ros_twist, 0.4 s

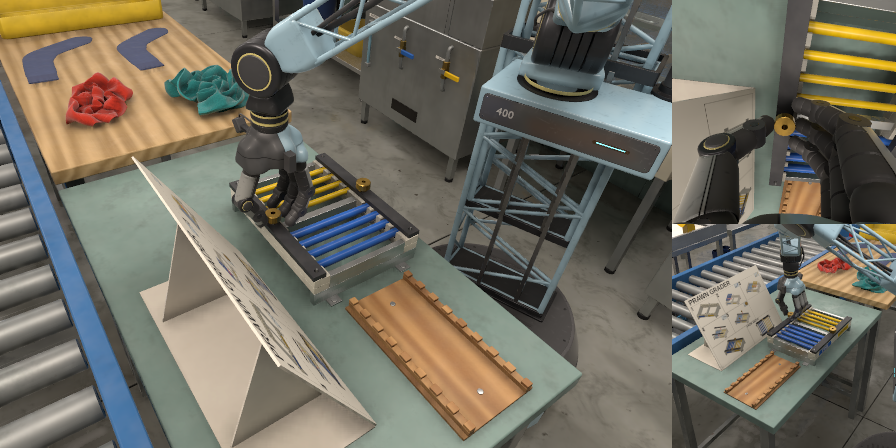R 606 -305 859, 0 -1 -100, -96 26 0, 26, tips 0 -25 176, 30 19 178, 0 24 179, -30 18 177. Base. Camera 1130 180 1415, -65 -42 -63, -58 81 5

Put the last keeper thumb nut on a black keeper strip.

twist: {linear: {x: 0.001, y: 0.000, z: 0.006}, angular: {x: 0.00, y: 0.00, z: 0.00}}
gripper: {position: 0.029}
thumb: {thumb_x: 0.000, thumb_y: -0.007, thumb_z: 0.001}
index: {index_x: 0.000, index_y: 0.002, index_z: 0.000}
middle: {middle_x: 0.000, middle_y: 0.012, middle_z: 0.002}
ring: {ring_x: 0.000, ring_y: 0.005, ring_z: 0.000}
cmd_vel: {linear: {x: 0.000, y: 0.000}, angular: {z: 0.000}}
